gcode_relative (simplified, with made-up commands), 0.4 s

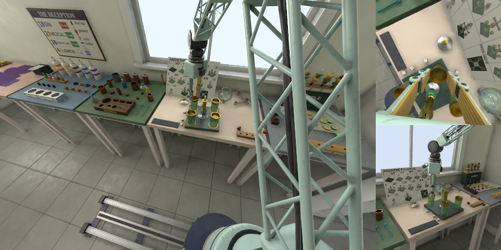R 776 365 138, 0 0 -100, 86 -52 0, 57. Base. Camera 56 229 659, 64 16 -75, 25 -97 0

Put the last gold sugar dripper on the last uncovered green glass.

G91 G1 X-0.1 Y0.0 Z-3.1 A0.0 B0.0 C0.0 S70.1
